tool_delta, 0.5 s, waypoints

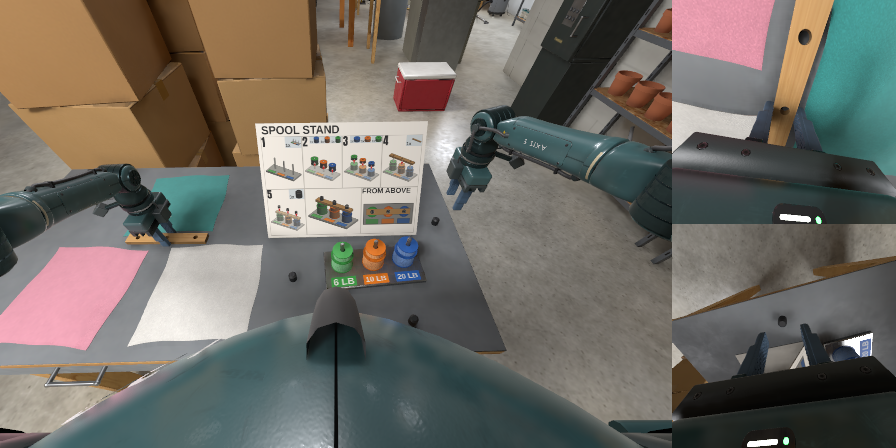R 311 474 480, 1 100 1, 1 1 -100, 45. L -468 573 428, 1 100 -1, -1 1 100, 29. Base. Head 0 50. Camera 1387, 0 77 64, 100 0 0

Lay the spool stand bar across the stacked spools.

R498500504500500499500 L495495460500501499493 B500500500 E500499
